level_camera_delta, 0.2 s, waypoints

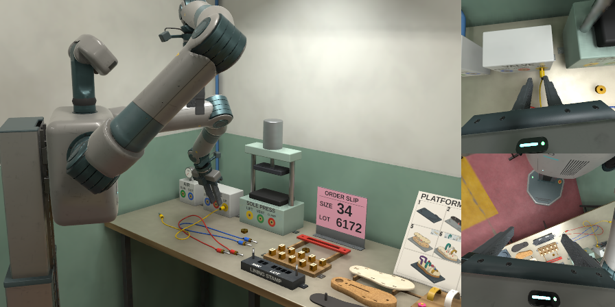R -100 229 1513, 0 100 0, -25 0 97, 128. L -62 751 2227, 26 91 33, 77 1 -64, 29. Base. Camera 832, 0 23 97, 100 0 0

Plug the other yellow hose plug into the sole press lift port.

R500500500 L457484495499475501500 B500500500
